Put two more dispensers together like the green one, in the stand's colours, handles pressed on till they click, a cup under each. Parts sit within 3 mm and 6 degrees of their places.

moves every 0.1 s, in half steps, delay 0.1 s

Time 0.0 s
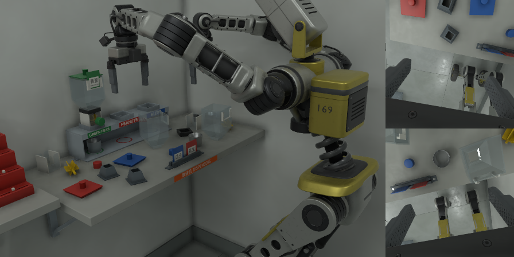C519 R507585640500600500567500574110e575540661 L448572567500600500566500575110e487527507

hold
R500496500 L500496500
R500486500e500486500 L500486500e500486500
R500472500e500472500 L500472500e500472500
R500460500e500462500 L500460500e500462500
R500452500e500456497 L500452500e502458501
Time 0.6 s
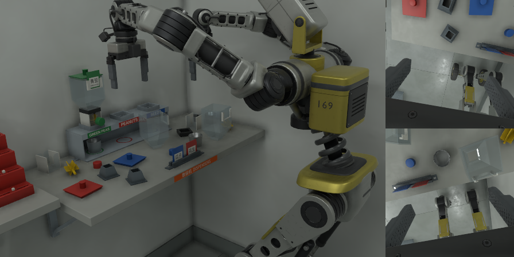C519 R507579640500600500567500574110e575535661 L448567567500600500566500575110e487522507

R500452500e500456497 L500454500e502458501
R500460500e500460500 L500458500e500460500
R500460500e500460500 L500458500e500458500
R500460500e500460500 L500460500e500458500
R500460500e500460500 L500460500e500460500
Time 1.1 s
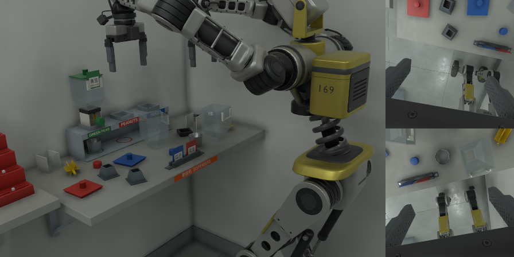C519 R507566640500600500567500574110e575523661 L448554567500600500566500575110e487510507

R500460500e500460500 L500460500e500460500
R500462500e500460500 L500462500e500460500
R500462500e500462500 L500462500e500460500
R500462500e500462500 L500462500e500462500
R500462500e500462500 L500462500e500462500
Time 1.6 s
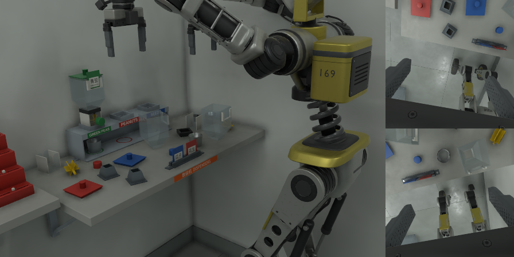C519 R507555640500600500567500574110e575512661 L448543567500600500566500575110e487499507

R500464500e500462500 L500464500e498462499
R500470500e500464503 L500470500e497464497
R500482500e500474503 L500482500e497474497
hold
hold
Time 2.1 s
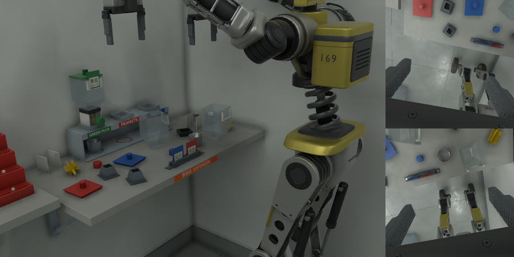C519 R507549640500600500567500574110e575504661 L448537567500600500566500575110e487491507

hold
hold
hold
B500500501
B501500505
B501500512
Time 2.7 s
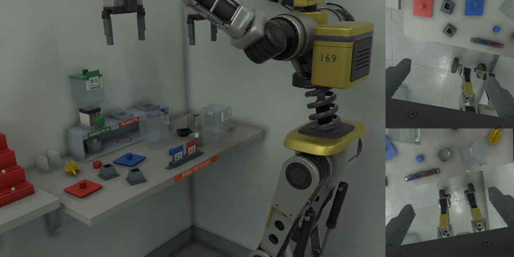C519 R507549640500600500567500575110e574505661 L448537566500600500566500575110e487491506

B502500520
B503500528
R498500499 L500500497 B503500534
B504500541
B505500547
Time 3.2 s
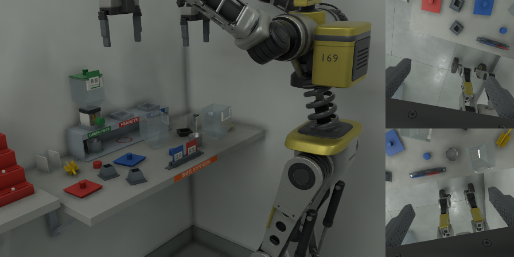C519 R498549632500600500559500581110e562505660 L447537553500600500558500581110e493491496

B505500553
B505501558
B506501563
L500500497 B507500568
R498500499 B507500572
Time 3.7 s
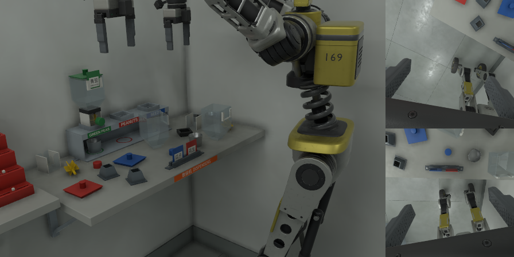C519 R481549611500600500540500592110e536505652 L449537523500600500539500592110e507491476

B507501575
B508501577
B508500579
B508500581
B508501582
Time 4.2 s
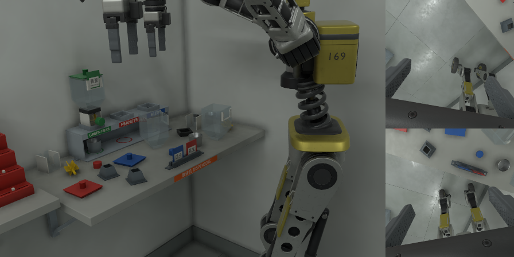C519 R467549579500600500511500599110e508505634 L462537485500600500510500599110e532491458

B508501582
L501500498 B508501582
B508500580
B508500578
B507500576
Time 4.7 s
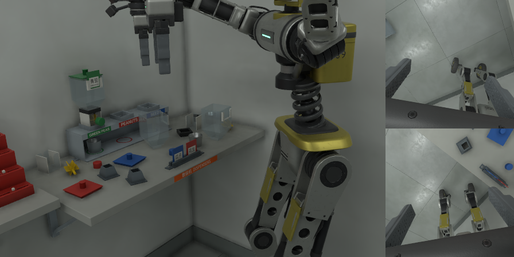C519 R463549542500600500479500598110e485505607 L488537452500600500479500598110e563491447

B507501573
L500500500 B507501569
B507500565
B506500560
B505500554
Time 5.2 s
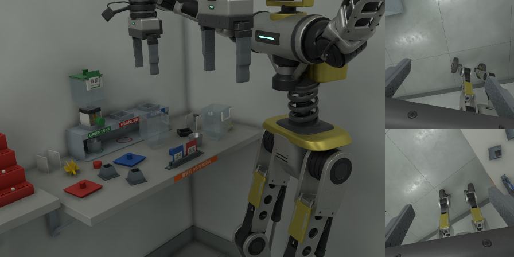C519 R469549511500600500454500589110e473505580 L517537430500600500454500589110e590491446

B505501549
L499500502 B504500543
R499500502 L497500500 B503500536
B503500529
B503500523
